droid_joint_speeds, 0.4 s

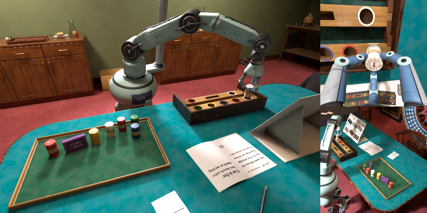R joints -41 52 52 3 68 -10, 457 471 123, -10 13 -99, 65 76 4, 32, tips 0 -24 146, 22 12 146, -19 12 146. Torso joints 218. Base. Camera 1025 -402 558, -76 41 -51, 48 88 -2

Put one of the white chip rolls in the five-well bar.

[0.02, 0.09, -0.13, 0.05, 0.08, -0.03, 0.88, 0.000, 0.000, 0.000, 0.000, 0.000, 0.000, 0.000, 0.000, 0.000, 0.000, 0.000, 0.000, 0.000]
